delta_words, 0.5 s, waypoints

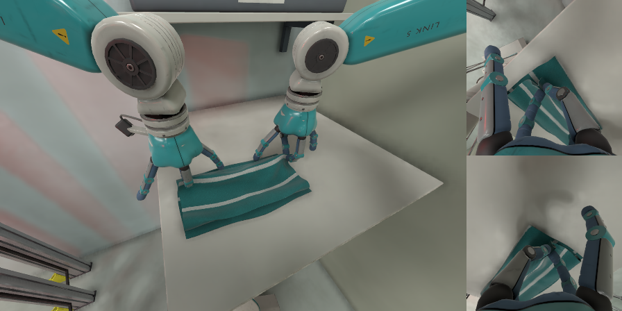R 131 255 295, 1 100 4, 22 4 -97, 0, tips 0 5 119, 75 0 121, 0 18 119, -76 0 121. L -94 246 202, -2 100 5, -48 -5 88, 0, tips 0 6 125, 83 0 119, 0 -7 125, -75 0 122. Base. Head -6 42. Camera 296, 0 67 74, 100 0 0

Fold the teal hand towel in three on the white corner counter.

R left 5 down 12 away 10 tipnear 1t500519483i500500501m500473482r500500501 L left 4 down 12 away 9 tipaway 0 open 1t500469475i501500500m500539462r500500500 B500500500
